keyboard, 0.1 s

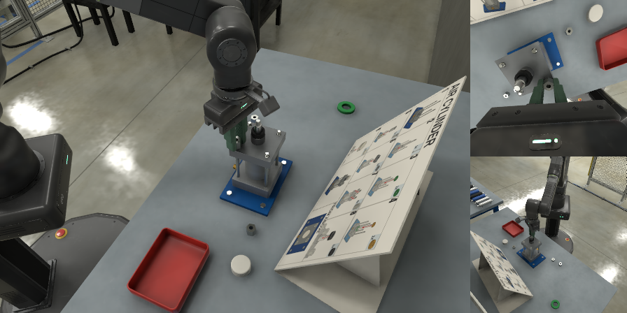R -19 501 476, 0 100 0, -68 0 -73, 18. Base. Camera 660, -3 76 65, 100 4 0

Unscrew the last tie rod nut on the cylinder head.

> q13 x18
